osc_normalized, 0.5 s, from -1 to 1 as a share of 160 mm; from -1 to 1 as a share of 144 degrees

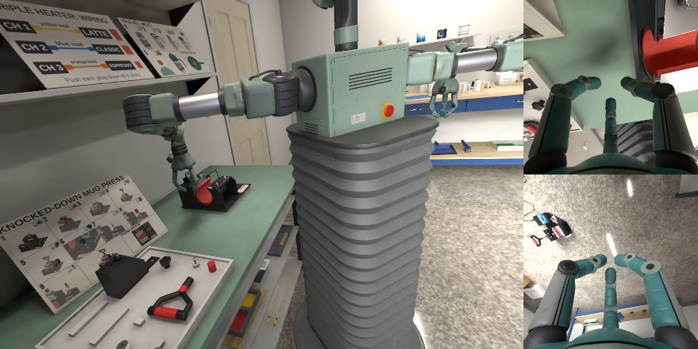R 104 -587 1096, 0 0 -100, 100 -6 0, 14, tips 0 -15 147, 13 8 146, -13 7 146. L 404 495 985, 0 0 -100, 87 -50 0, 34, tips 0 25 146, 21 -13 146, -22 -12 147. Base. Camera -588 534 1372, 87 -32 -38, -39 -91 -15

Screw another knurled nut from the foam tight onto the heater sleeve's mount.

[0.000, 0.000, 0.000, 0.000, 0.000, 0.000, 0.80, 0.000, 0.000, 0.000, 0.000, 0.000, 0.000, 0.000, 0.000, 0.000, -0.494, 0.187, -0.097, 0.000, -0.001, 0.331, 0.51, 0.000, 0.000, 0.000, 0.000, 0.000, 0.000, 0.000, 0.000, 0.000, 0.000, 0.000, 0.000]
